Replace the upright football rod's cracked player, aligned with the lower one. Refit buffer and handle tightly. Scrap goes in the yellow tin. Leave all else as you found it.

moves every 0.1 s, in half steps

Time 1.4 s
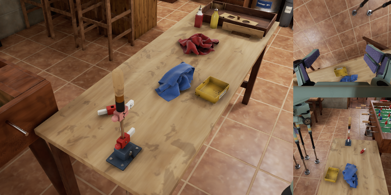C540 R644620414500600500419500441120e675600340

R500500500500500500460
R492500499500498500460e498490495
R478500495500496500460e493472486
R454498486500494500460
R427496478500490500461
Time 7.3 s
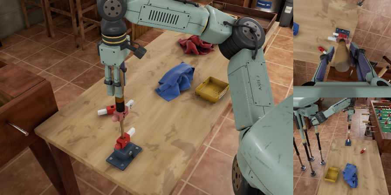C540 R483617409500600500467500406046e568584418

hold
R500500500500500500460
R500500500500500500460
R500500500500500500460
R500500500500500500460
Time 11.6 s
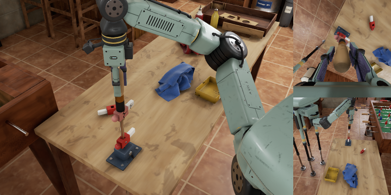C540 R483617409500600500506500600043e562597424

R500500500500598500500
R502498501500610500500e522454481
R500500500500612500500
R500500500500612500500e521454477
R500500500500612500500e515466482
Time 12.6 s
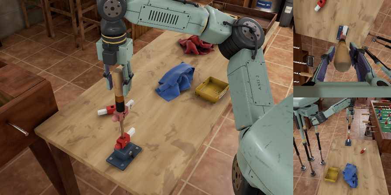C540 R483617409500600500595500469043e568584418

R500502500500612500500e500500500
R500500500500612500500e500502500
R500500500500612500500e501498498
R500500500500610500500e499502502
R500500500500612500500e500500500
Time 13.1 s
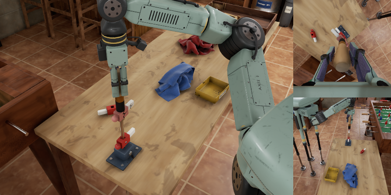C540 R483617409500600500516500401043e568584418

R500500500500610500500e500498500
R500500500500612500500e500502500
R500500500500614500500e501498498
R500502500500610500500e500502500
R500500500500612500500e500500500
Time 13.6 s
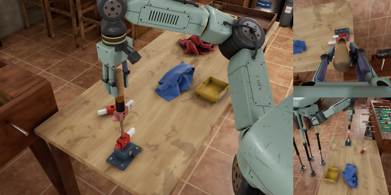C540 R483617409500600500426500433043e568584418

R500500500500610500500e500498500
R500500500500610500500e499502502
R500500500500612500500e498506504
R500500500500614500500e499504502
R500498500500610500500e499504502
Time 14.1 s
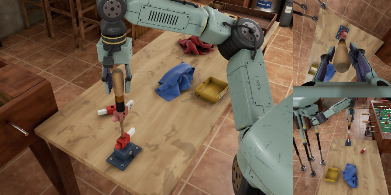C540 R483617409500600500403500524043e568585418

R500500500500612500500e503496497
R500500500500590500500
R500500500500546500500
hold
R500500500
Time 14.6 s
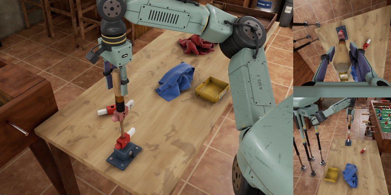C540 R483617409500600500434500575043e568583417

R500500500500500500460
R500500500500500500460
R500500500500500500460
R500500500500498500464
hold
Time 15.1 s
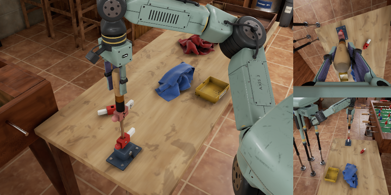C540 R483617409501600500434500575031e568583417

hold
hold
hold
R500500500500478500500
R500500500500434500500
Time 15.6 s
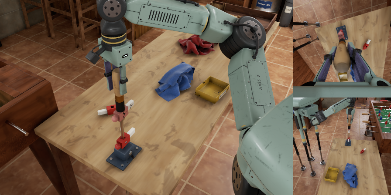C540 R483617409501600500430500571031e568584418

R500500500500400500500e484538521
R500500500499388502500
R500500500499390502500
R500500500500388500500e489522510
R500500500500388500500e497506503
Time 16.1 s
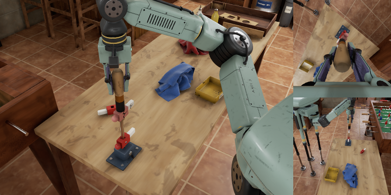C540 R483617409500600500401500486031e564593423

R500500500500388500500e503494497
R500500500500388500500e497504501
R500500500500390500500e500498500
R500500500500388500500e501496498
R500500500500388500500e501496498
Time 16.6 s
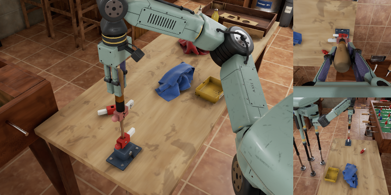C540 R483617409500600500457500410031e564593423

R500500500500386500500e497502501
R500500500500388500500e497502501
R500500500500386500500e501494498
R500500500500390500500e497502501
R500500500501388498500e498498499
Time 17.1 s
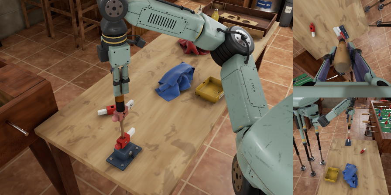C540 R483617409500600500552500415031e564593423

R500500500501388498500e496502500
R500500500500388500500e502494496
R500500500500386500500e497504501
R500500500500390500500e500500500
R500500500500390500500e500498500
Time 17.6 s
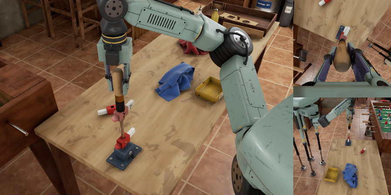C540 R483617409500600500599500487031e564593423

R500502500500388500500e501496498
R500502500500390500500e497502501
R500502500500386500500e497502501
R500502500500388500500e499504502
R500502500500390500500e497504501
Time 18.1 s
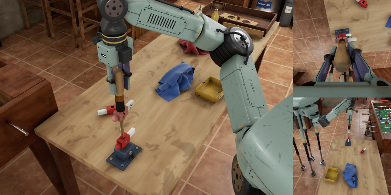C540 R483617409500600500557500582031e564593423

R500502500500388500500e490516507
R500502500500412500500
R500502500500456500500
hold
R500502500500498500500
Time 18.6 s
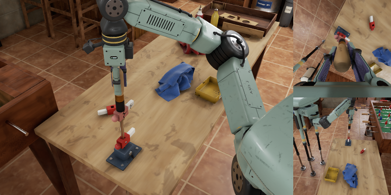C540 R483617409500600500501500600031e562597424

hold
hold
R500502500500502500512
hold
hold
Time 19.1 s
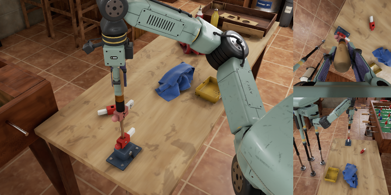C540 R483617409500600500500500600034e562597424

hold
hold
hold
R500500500500524500500
R500500500500566500500e514472489
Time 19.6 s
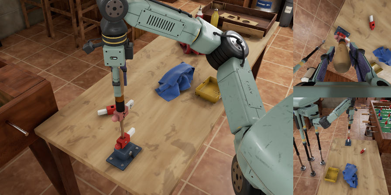C540 R483617409500600500507500600043e563597424

R500500500500598500500
R500498500500610500500e522456481
R500500500500612500500e521454479
R500500500500612500500
R500500500500610500500e510476487
